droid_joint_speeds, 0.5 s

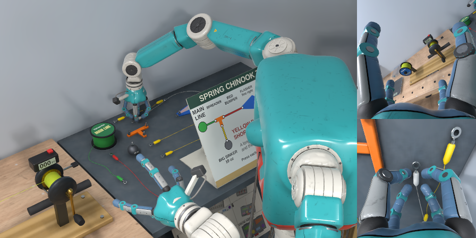R joints 71 63 -106 54 116 -58 88, 512 -534 21, -1 -1 -100, 1 -100 1, 26, tips 0 -20 123, 20 0 123, 0 20 123, -20 0 123. L joints 6 56 33 130 -75 56 -102, 394 322 431, 66 -75 -7, -74 -67 5, 126, tips 0 73 123, 73 0 123, 0 -73 123, -73 0 123. Torso joints 529. Base. Camera 278 1261 1258, 4 -82 -57, -100 -3 -3

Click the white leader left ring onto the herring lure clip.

[-0.04, -0.04, 0.01, -0.05, 0.01, 0.01, -0.02, 0.79, 0.000, 0.000, 0.000, 0.000, 0.000, 0.000, 0.000, 0.000, 0.000, 0.000, 0.000, 0.000, 0.00, 0.00, 0.00, 0.00, 0.00, 0.00, 0.00, 0.00, 0.000, 0.000, 0.000, 0.000, 0.000, 0.000, 0.000, 0.000, 0.000, 0.000, 0.000, 0.000, 0.000, 0.000, 0.000, 0.000]
